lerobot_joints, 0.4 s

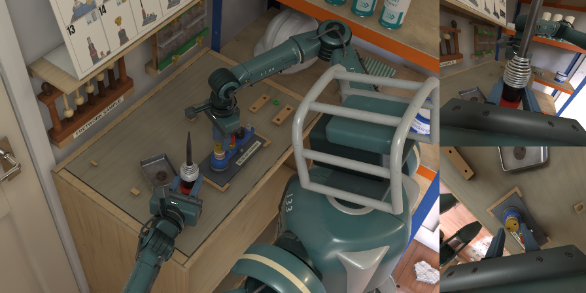R joints 108 39 -107 107 -78 81 -3, 436 -148 1011, -1 0 -100, 92 -38 -1, 33. L joints 81 66 -100 133 44 6 31, 386 44 1088, 32 -94 -9, -95 -32 0, 35. Torso joints 418. Base. Camera -99 639 2101, 37 -54 -76, -80 -60 4
{"right_j1.pos": 107.8, "right_j2.pos": 38.9, "right_j3.pos": -107.4, "right_j4.pos": 106.6, "right_j5.pos": -77.7, "right_j6.pos": 80.6, "right_j7.pos": -2.9, "right_grip.pos": 30, "left_j1.pos": 81.2, "left_j2.pos": 66.3, "left_j3.pos": -99.7, "left_j4.pos": 132.5, "left_j5.pos": 43.8, "left_j6.pos": 6.2, "left_j7.pos": 30.9, "left_grip.pos": 31, "t1.pos": 417.8, "forward.pos": 0.0, "left.pos": 0.0, "turn_left.pos": 0.0}

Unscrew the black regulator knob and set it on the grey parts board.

{"right_j1.pos": 112.2, "right_j2.pos": 42.2, "right_j3.pos": -111.0, "right_j4.pos": 107.7, "right_j5.pos": -75.7, "right_j6.pos": 80.0, "right_j7.pos": 40.0, "right_grip.pos": 30, "left_j1.pos": 80.8, "left_j2.pos": 66.4, "left_j3.pos": -99.3, "left_j4.pos": 132.6, "left_j5.pos": 43.9, "left_j6.pos": 6.2, "left_j7.pos": 30.7, "left_grip.pos": 23, "t1.pos": 418.9, "forward.pos": 0.0, "left.pos": 0.1, "turn_left.pos": 0.0}
